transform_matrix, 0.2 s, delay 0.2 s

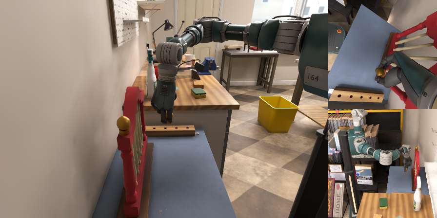R 472 -232 982, -17 -45 -88, 45 75 -47, 27, tips 15 26 125, 24 67 126, 6 68 125, -10 43 55, -22 42 51. Base. Camera 653 389 1295, -23 -88 -41, -97 25 -1
matrix: -0.874 0.454 -0.175 0.472 0.482 0.754 -0.446 -0.232 -0.071 -0.474 -0.878 0.982; gripper: 0.027; thumb: 0.015 0.026 0.125; index: 0.024 0.067 0.126; middle: 0.006 0.068 0.125; ring: -0.010 0.043 0.055; little: -0.022 0.042 0.051
base: 0.000 0.000 0.000

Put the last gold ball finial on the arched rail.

matrix: -0.874 0.452 -0.179 0.472 0.482 0.753 -0.449 -0.256 -0.068 -0.478 -0.876 1.080; gripper: 0.012; thumb: 0.016 0.037 0.122; index: 0.023 0.060 0.124; middle: 0.006 0.063 0.124; ring: -0.010 0.042 0.056
